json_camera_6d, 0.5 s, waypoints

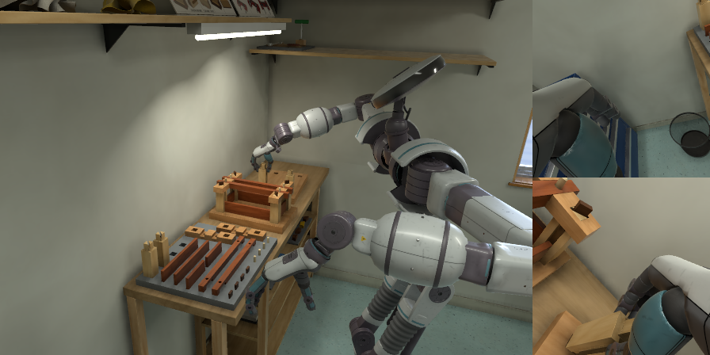R -19 -47 2170, 6 79 61, -96 -12 24, 33, tips 21 30 153, 29 83 155, 6 84 154. L 39 312 994, -2 93 37, 100 1 3, 119, tips 22 14 152, 30 -130 154, 6 -130 154. Base. Camera 920, 2 -93 -37
{"right": {"position": [-0.019, -0.047, 2.170], "rotation": [-0.267, 0.603, -0.752, -0.962, -0.120, 0.245], "gripper": 0.033, "thumb": [0.021, 0.030, 0.153], "index": [0.029, 0.083, 0.155], "middle": [0.006, 0.084, 0.154]}, "left": {"position": [0.039, 0.312, 0.994], "rotation": [-0.023, -0.369, 0.929, 0.999, 0.012, 0.030], "gripper": 0.119, "thumb": [0.022, 0.014, 0.152], "index": [0.030, -0.130, 0.154], "middle": [0.006, -0.130, 0.154]}, "base": [0.000, 0.000, 0.000]}

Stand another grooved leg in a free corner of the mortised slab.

{"right": {"position": [-0.019, -0.039, 2.172], "rotation": [-0.267, 0.604, -0.751, -0.962, -0.121, 0.245], "gripper": 0.019, "thumb": [0.023, 0.040, 0.151], "index": [0.030, 0.074, 0.153], "middle": [0.006, 0.080, 0.153]}, "left": {"position": [0.039, 0.312, 0.993], "rotation": [-0.023, -0.370, 0.929, 0.999, 0.013, 0.030], "gripper": 0.119, "thumb": [0.022, 0.014, 0.152], "index": [0.030, -0.130, 0.154], "middle": [0.006, -0.130, 0.154]}, "base": [0.000, 0.000, 0.000]}
